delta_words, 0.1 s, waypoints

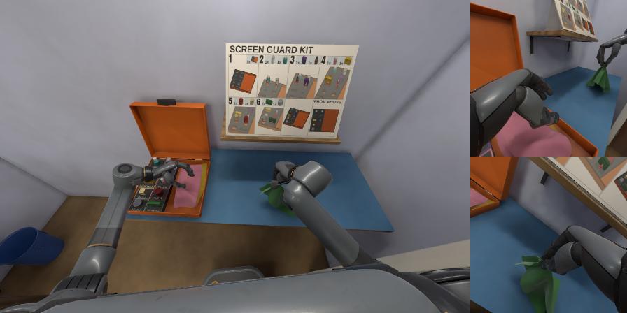R 162 537 320, -9 100 0, -3 -1 100, 0, tips 16 37 125, 24 51 125, 6 50 125, -13 47 121. L -208 581 356, 69 70 -20, -48 24 -84, 40, tips 17 -19 124, 26 -75 125, 6 -75 124, -15 -76 121. Base. Head -5 50. Camera 718, 0 77 64, 100 0 0

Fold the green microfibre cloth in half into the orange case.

R left 36 up 2 away 2 tipaway 0 open 1t501513496i499493497m500497498r500500500 L right 23 down 1 tipnear 5 ccw 3 tipright 4 open 1t500501500i500500500m500500500r500500500 B500500500 E501500
